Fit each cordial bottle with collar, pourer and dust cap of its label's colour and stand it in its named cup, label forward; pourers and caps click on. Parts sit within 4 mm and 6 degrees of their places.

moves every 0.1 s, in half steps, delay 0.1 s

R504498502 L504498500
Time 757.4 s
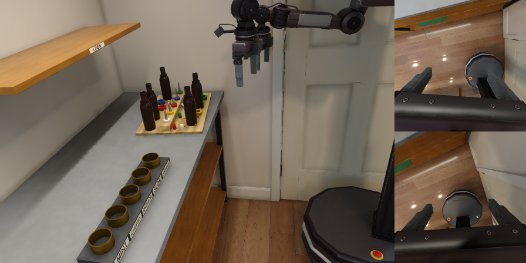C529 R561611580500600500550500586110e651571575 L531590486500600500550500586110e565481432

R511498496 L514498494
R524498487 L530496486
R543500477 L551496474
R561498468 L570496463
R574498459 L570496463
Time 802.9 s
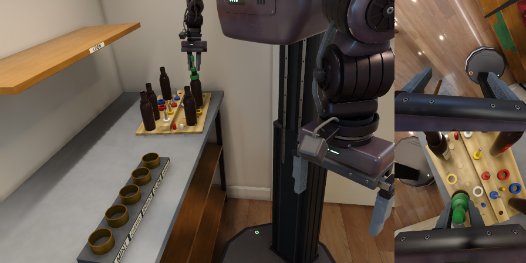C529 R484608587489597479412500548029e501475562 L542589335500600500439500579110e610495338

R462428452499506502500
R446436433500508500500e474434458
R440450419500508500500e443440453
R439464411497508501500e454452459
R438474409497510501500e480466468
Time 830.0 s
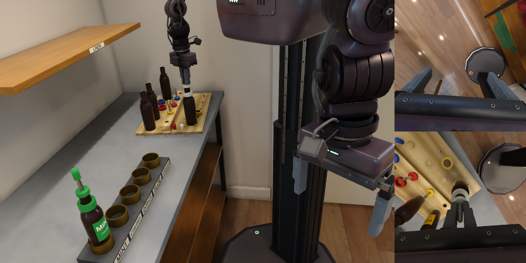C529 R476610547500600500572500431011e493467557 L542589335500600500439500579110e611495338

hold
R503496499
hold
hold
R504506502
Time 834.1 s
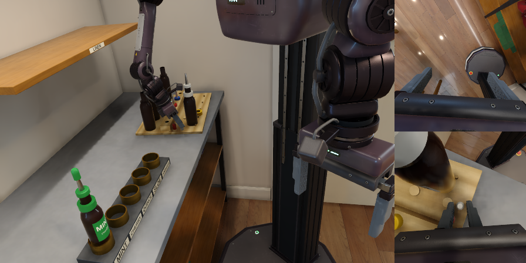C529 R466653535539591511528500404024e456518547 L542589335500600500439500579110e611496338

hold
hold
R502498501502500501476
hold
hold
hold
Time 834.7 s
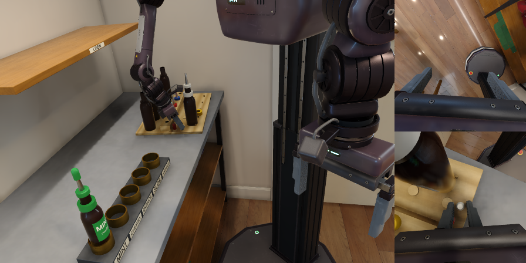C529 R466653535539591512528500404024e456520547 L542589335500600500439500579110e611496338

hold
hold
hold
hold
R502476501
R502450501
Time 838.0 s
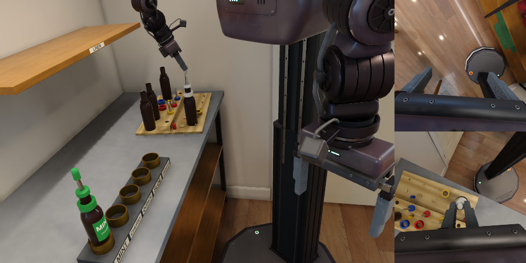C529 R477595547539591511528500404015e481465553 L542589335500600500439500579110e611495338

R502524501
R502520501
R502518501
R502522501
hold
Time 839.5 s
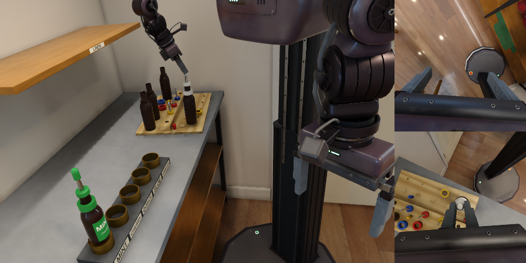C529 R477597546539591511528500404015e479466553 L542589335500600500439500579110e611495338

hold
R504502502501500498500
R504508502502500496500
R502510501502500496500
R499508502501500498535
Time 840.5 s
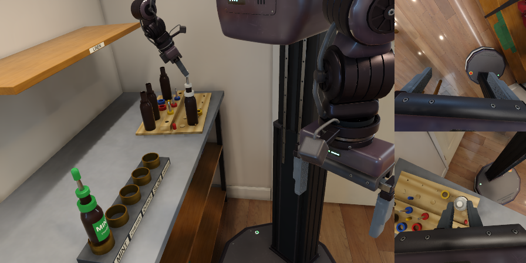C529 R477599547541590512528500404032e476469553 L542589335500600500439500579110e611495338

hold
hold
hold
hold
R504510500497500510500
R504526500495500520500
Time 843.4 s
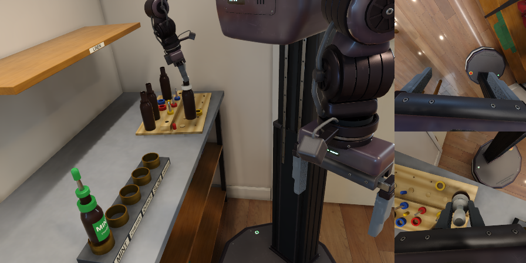C529 R476603543524597504517500401029e483465554 L542589335500600500439500579110e611495338

R466464416498570499500
R464476415498574499500e518522518
R464486415500576500500
R463490417499576502500
R464492415499574502500
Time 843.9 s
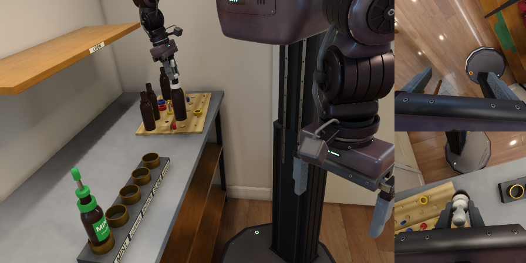C529 R467594521522597489453500412029e489467557 L542589335500600500439500579110e611495338

R462494414500574500500
R464498415500574500500
R462500416500576500500
R461500418498576499500
R462498419497574501500
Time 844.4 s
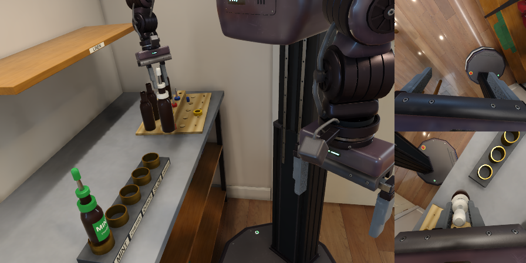C529 R456593497509597478407500463029e483478560 L542589335500600500439500579110e611495338

R464500419500574500500
R462502420500574500500
R463504426500570500500
R470504436500562500500
R480506454500546500500
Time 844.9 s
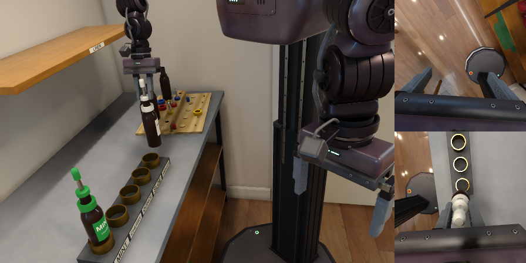C529 R445594475493597477405500531029e466494556 L542589335500600500439500579110e611495338

R487508471499530502500
R495504488499514502500
hold
R504498502498500499500
hold
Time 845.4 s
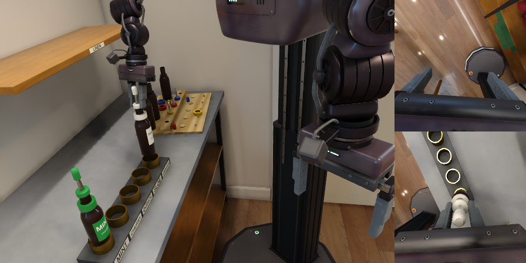C529 R441596468487597480415499553029e458502551 L542589335500600500439500579110e611496339

hold
hold
hold
R502508505500502500500
R503516508
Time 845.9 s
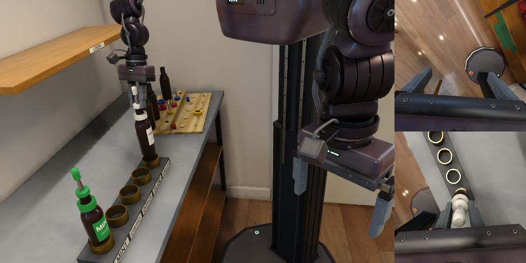C529 R441596467487597479415500553029e458501551 L542589335500600500439500579110e611495338

R504516506
R503514504
R502518501500506500500
R502522501500514500500
R501528503500524500500
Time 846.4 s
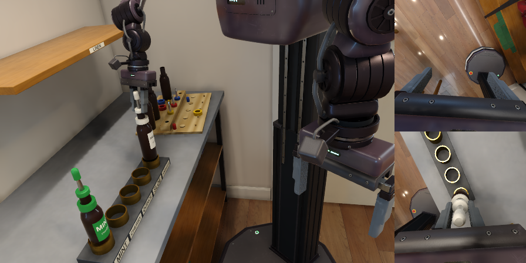C529 R442601468487597480417500555029e457503551 L542589335500600500439500579110e611496338

R502530501500528500500
R504526502500524500500
R504520502500518500500
R503510504500510500500
hold
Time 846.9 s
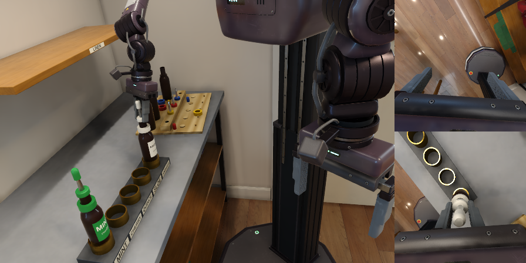C529 R441609468483597483430500572029e454507548 L542589335500600500439500579110e611496338

hold
R502500501500500500519
hold
hold
hold
hold
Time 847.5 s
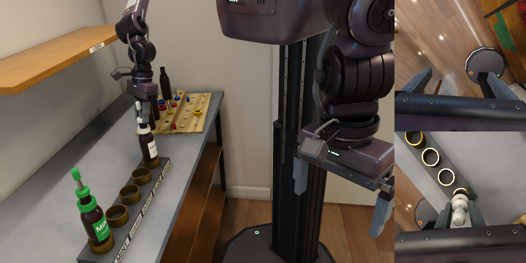C529 R442609468482597483432500573039e454507548 L542589335500600500439500579110e611496338

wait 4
R501500503
hold
R501498503
R501498503
hold
hold
R501476503
R501450503
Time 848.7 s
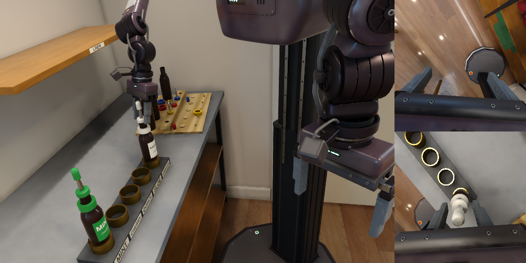C529 R442609469483597483432500573048e454507548 L542589335500600500439500579110e611496338

R499424502
R495410506500500500510
R476418521502502501500
R456436543503506499500e536470527
R449458575501508498500e562456538
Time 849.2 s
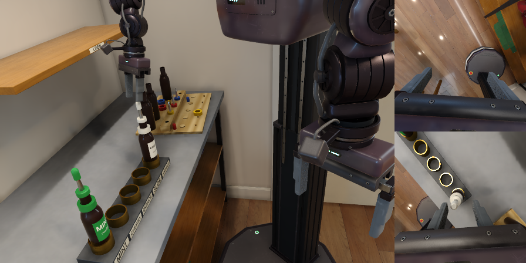C529 R438588471482597484432499574048e459500552 L542589335500600500439500579110e611496338

R453474604501508498500e583446544
R469488621501508498500
R487498625501510498500
R499504627501510498500
R506506626500510500500
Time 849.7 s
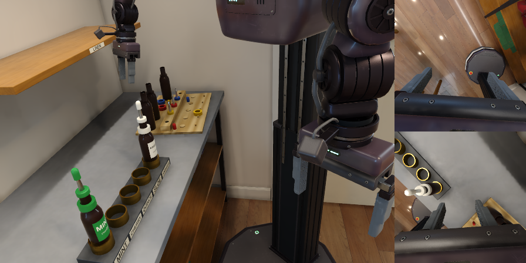C529 R429584501483598486439500579058e481485562 L542589335500600500439500579110e611496338

R513510625502510501500e577464503
R516514624503510499500e563476500
R516520624501510498500e548480497
R519524623501510498500e535486497
R520530622501508498500e521494499
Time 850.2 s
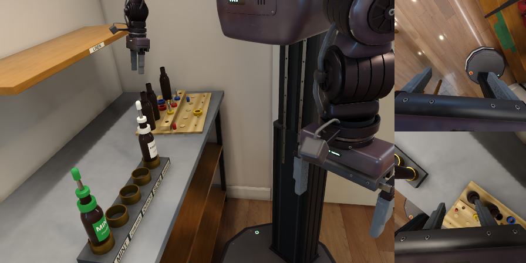C529 R432588535483598489446500584058e501476562 L542589335500600500439500579110e611495338

R519538619501508498500e508504502
R518548616503510499500
R516554611503510499500
R512564605501508498500
R511574599501508498500
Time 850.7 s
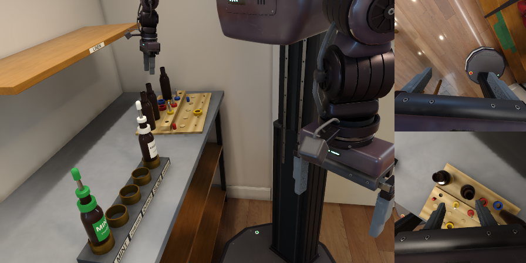C529 R437601567483598491454500589058e502478563 L542589335500600500439500579110e611495338

R509586589503508499500
R506590577
R504574551502504501500
R502552528
R503542517
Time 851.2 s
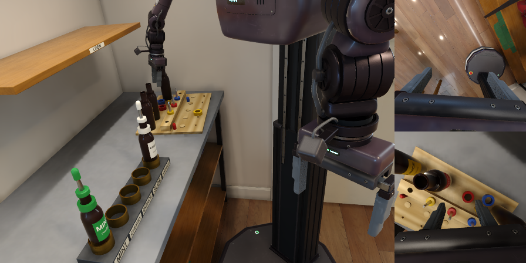C529 R438623587484598492458500591058e490493565 L542589335500600500439500579110e611495338

R504540515500502500500
R502540519502502501500e504554504
R496532522504502502500e545576509
R502528510500502500500e561584504
R510530498e539574497
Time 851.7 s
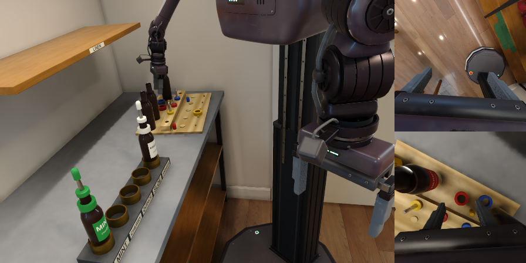C529 R437633592483598494460499591058e490507566 L542589335500600500439500579110e611495338

R504528497e517556493
R500524500e509550491
R499524502e506550487
R502524505e503548486
R502526505e498544486
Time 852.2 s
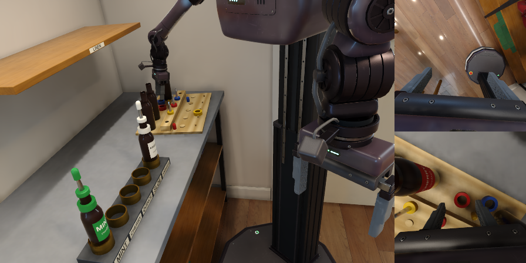C529 R438641592484598493460500591058e497524564 L542589335500600500439500579110e610495338

R502528505e494546481
R502536505e486554475
R502540501e482552473
R501524498e488530483
Re498508495
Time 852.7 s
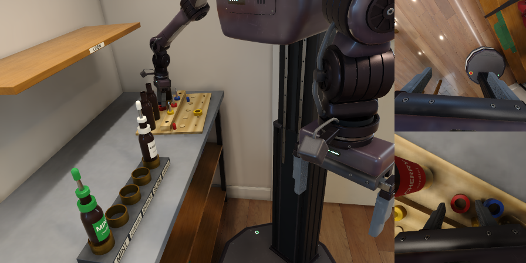C529 R438651593484598493460500591058e494537558 L542589335500600500439500579110e610495338

R504498502
hold
R502500501
R502508501
R502516501
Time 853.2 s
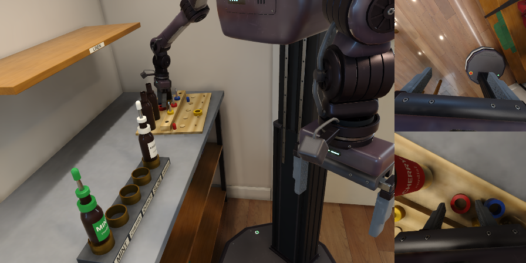C529 R438651593484598493460500591058e493538557 L542589335500600500439500579110e610495338

R502518501
R503514499
R503506499
hold
hold
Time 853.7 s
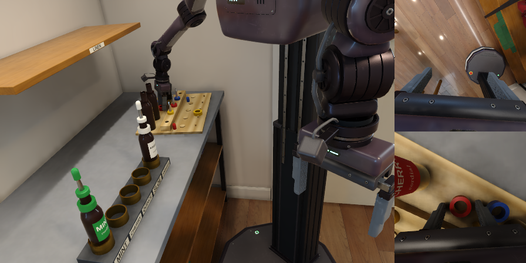C529 R438655593484598493460500591058e490542554 L542589335500600500439500579110e610495338

R504498502500500500460
R502500501500500500460
R500500500500500500460
hold
hold
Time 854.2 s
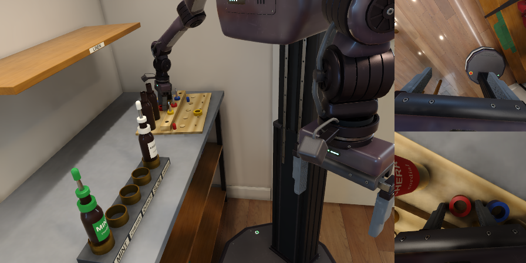C529 R438655593484598493460500592053e490542554 L542589335500600500439500579110e610495338

R503498499500500500460
R503498499500500500490
R503498499500500500490
R502498501500500500490
hold
hold
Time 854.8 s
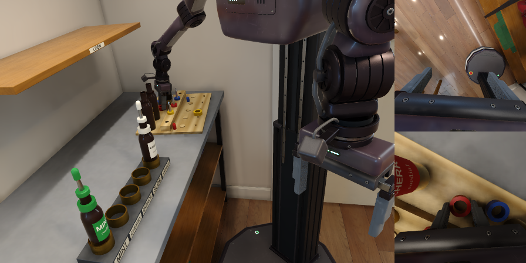C529 R438655593484599493460500592041e490542554 L542589335500600500439500579110e610495338

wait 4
R503498499
hold
hold
R504476497e529494510
R504446497e553484520
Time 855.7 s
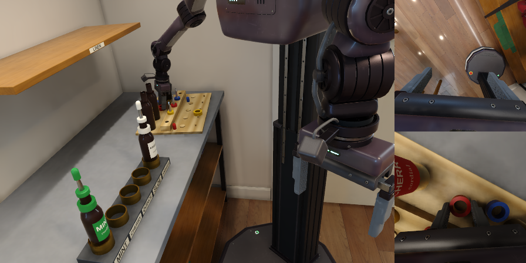C529 R438655593484599493460500592041e490542554 L542589335500600500439500579110e610495338

R504412500499498502500e564468528
R502386496498496504500e567450531
R498374486496494507500e565440530
R495372475493488510500e559444521
R491380460490478515500e555440516
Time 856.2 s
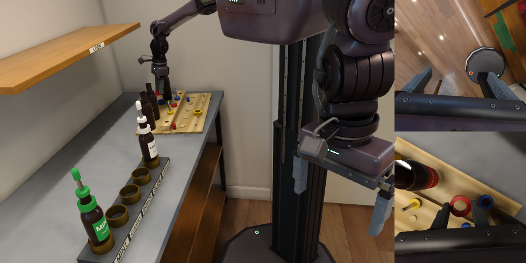C529 R438630592482598492457499590041e507532561 L542589335500600500439500579110e610495338

R488394445487470522500e547426517
R485428428479464528500e535444511
R485462419474460530500
R487490433477464524500
R492504453483474516500
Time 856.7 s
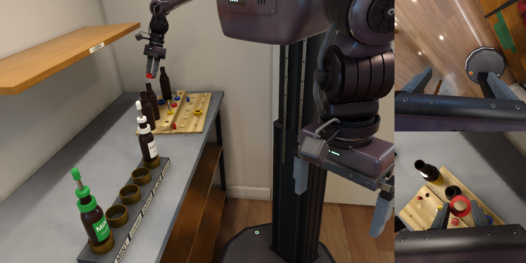C529 R434607576467590471433500574041e519518564 L542589335500600500439500579110e610495338

R496506476491488509500
hold
hold
hold
R504508502
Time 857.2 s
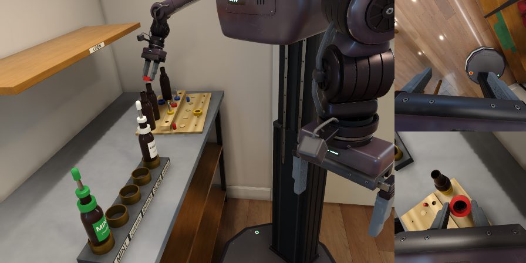C529 R433608569464585460425500566041e518520564 L542589335500600500439500579110e610495338

R504516502
R501516503
R500512500
R499506497501500498500
R496502494504500496500
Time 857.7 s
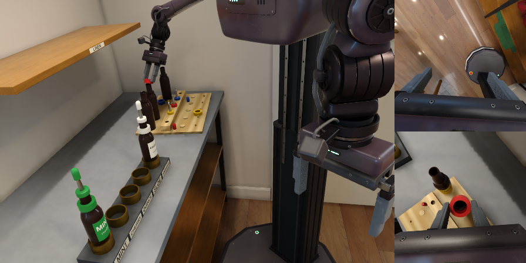C529 R433611570464585460425500566041e517521564 L542589335500600500439500579110e610495338

R496500494513500488500
R500500496521500481500
R501502498526500479500
R500504500527500478500
R502508501524500479500
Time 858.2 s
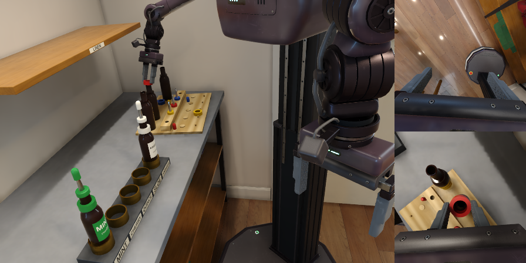C529 R432612568476593473425500566041e514518565 L542589335500600500439500579110e610495338

R503514499521498481500
R504524502512500490500
R504532502504500497500
R502530501e493518496
R502522501500500500516
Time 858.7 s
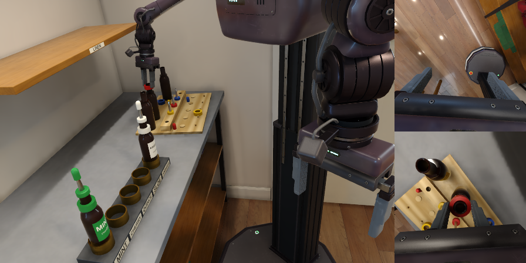C529 R432617569489599487425500566041e505516566 L542589335500600500439500579110e611495338

R504512502
hold
hold
R503498499
hold
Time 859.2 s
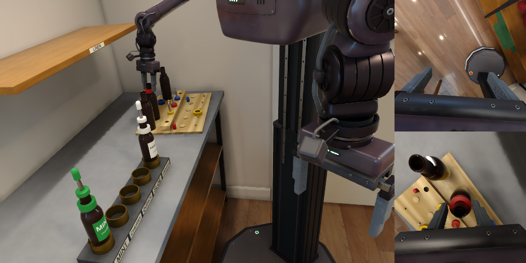C529 R432621569489599487425500566056e504518566 L542589335500600500439500579110e610495338

hold
hold
R502476501
R502454501500500500474
R507448504499504502500
R518452509499514502500
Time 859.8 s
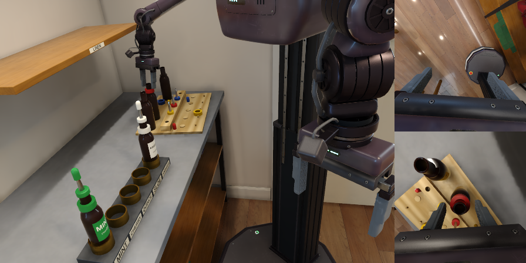C529 R432616569489599487425500566057e506516566 L542589335500600500439500579110e610495338

R545468527496538503500e556476499
R569490546496560504500e577466494
R580520554495568506500e574468490
R578548555496568507500e551470492
R560576541497552505500e512480499
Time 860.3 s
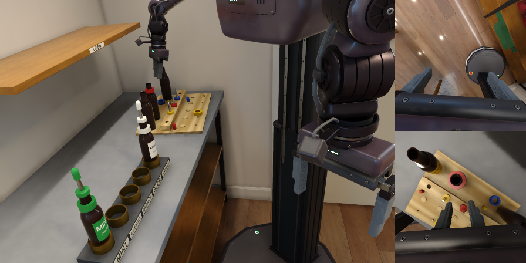C529 R445611577481598491457500590031e521509565 L542589335500600500439500579110e610495338

R538594526498534504500e474496507
R516582513501518503500e462508508
R505558507e469510504
R501528503
hold
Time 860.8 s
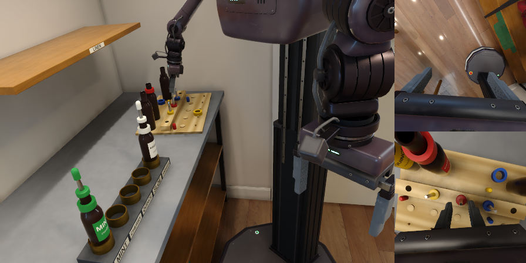C529 R454632584476597496485500599031e517508566 L542589335500600500439500579110e610494338

hold
hold
R503500499
R503510499
R503524499
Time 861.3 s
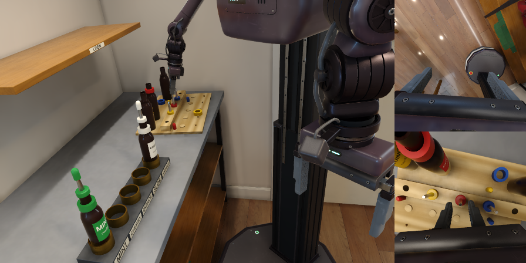C529 R454633584476597496485500599031e517509566 L542589335500600500439500579110e610494338

R500540500
R502554501
R502552501e496554491
R500536500e508552488
R503520499e509534491
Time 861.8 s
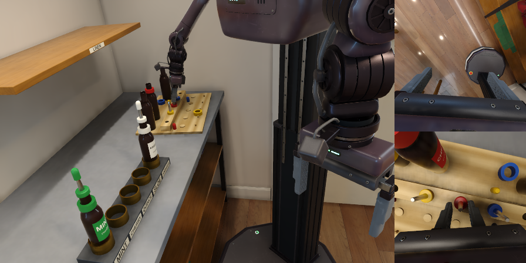C529 R454644584476597496485500599031e514518565 L542589335500600500439500579110e610495338

hold
hold
hold
R500500500500500500470
hold
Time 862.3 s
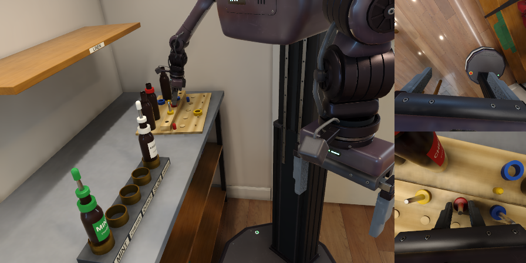C529 R454647584476597496485500599031e516523564 L542589335500600500439500579110e610495338

hold
R502498501
hold
hold
hold
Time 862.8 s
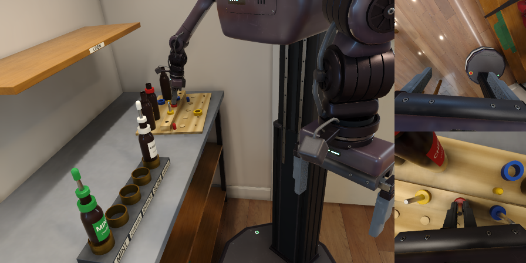C529 R454647584476597496485500599011e515523564 L542589335500600500439500579110e610495338

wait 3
R502476501
R500450500
R501418498
R497392496e507396513
R490378493e484366510
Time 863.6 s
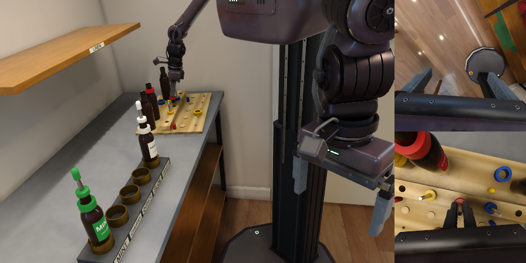C529 R454633584476597497485500599011e519515565 L542589335500600500439500579110e610495338

R479380483e467362499
R463386475e454372488
R447400462e457400483
R431428450e463446488
R422458445
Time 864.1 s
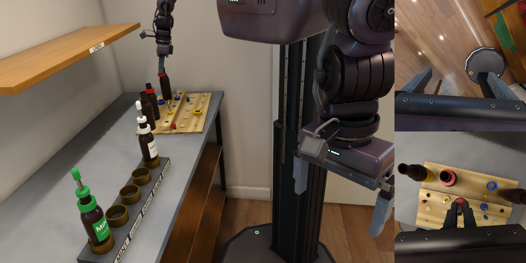C529 R444603577476597497485500599011e511481564 L542589335500600500439500579110e610494338

R433486455
R456504471
R479506487
hold
hold
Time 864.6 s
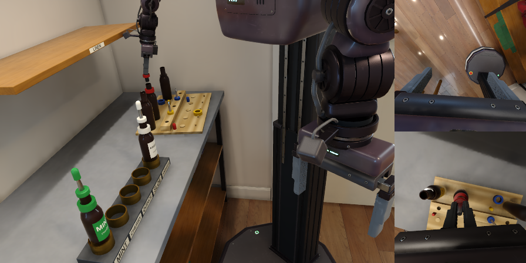C529 R431601569476597496485500599011e502481564 L542589335500600500439500579110e610495338

hold
R503506499
R503514499
R502524501
R504528502
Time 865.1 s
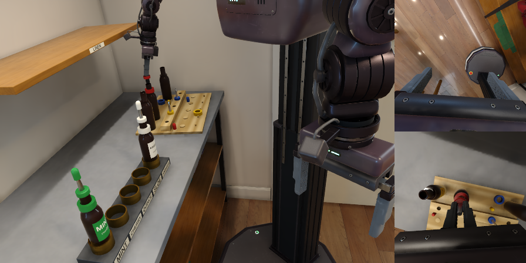C529 R432603568476597496485500599011e502482564 L542589335500600500439500579110e610495338

R504518502
R502506501
hold
hold
R503510499
